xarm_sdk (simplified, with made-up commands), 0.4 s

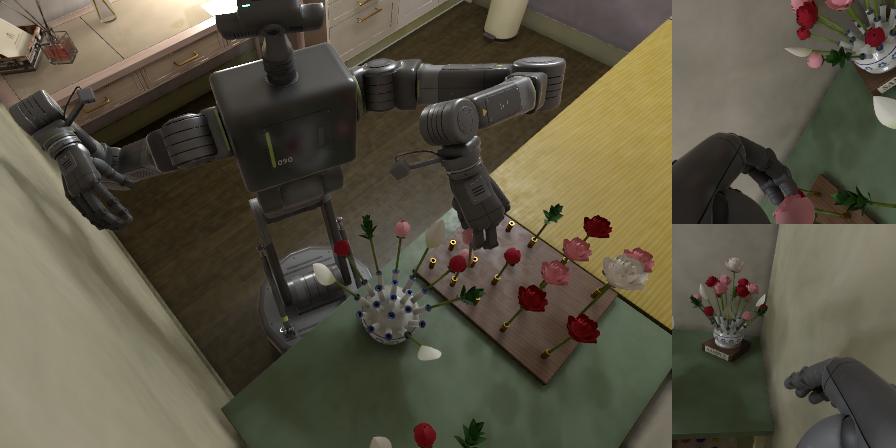R 94 -375 419, 26 44 -86, 96 -10 25, 96, tips 15 -12 123, 21 106 124, 4 106 125, -13 107 122, -28 104 102. L 425 215 416, 0 21 -98, -100 -2 -1, 25, tips 15 -27 124, 23 -66 125, 6 -67 125, -10 -43 56, -22 -42 51. Base. Camera 734 -155 1092, -53 18 -83, 37 93 -3
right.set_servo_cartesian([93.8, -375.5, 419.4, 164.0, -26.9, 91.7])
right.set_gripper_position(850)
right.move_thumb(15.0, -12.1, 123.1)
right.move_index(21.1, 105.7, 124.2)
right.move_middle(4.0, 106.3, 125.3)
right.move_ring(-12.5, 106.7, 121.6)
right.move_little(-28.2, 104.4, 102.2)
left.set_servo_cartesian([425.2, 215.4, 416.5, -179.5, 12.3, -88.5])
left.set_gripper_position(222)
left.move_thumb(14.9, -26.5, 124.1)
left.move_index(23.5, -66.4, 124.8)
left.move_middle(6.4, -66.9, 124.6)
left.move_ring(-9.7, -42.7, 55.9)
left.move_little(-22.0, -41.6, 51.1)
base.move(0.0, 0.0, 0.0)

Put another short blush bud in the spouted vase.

right.set_servo_cartesian([93.8, -376.1, 419.2, 163.9, -26.8, 91.7])
left.set_servo_cartesian([414.8, 131.8, 427.7, -184.4, 18.1, -105.3])
left.set_gripper_position(93)
left.move_thumb(15.9, -38.2, 121.1)
left.move_index(22.8, -60.6, 123.2)
left.move_middle(6.1, -62.2, 122.8)
left.move_ring(-9.9, -42.1, 56.2)
left.move_little(-21.4, -40.9, 51.4)
